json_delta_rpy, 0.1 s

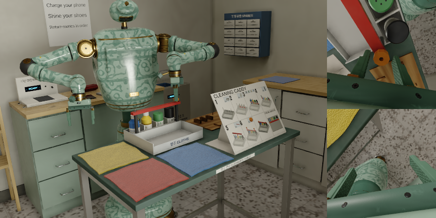R 273 -333 114, 16 -4 -99, -29 -96 0, 110. L 350 180 195, 1 2 -100, -91 42 0, 45. Base. Camera 1879 -486 610, -90 35 -27, 37 93 -5

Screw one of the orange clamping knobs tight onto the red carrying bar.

{"left": {"grip": 0.38}}
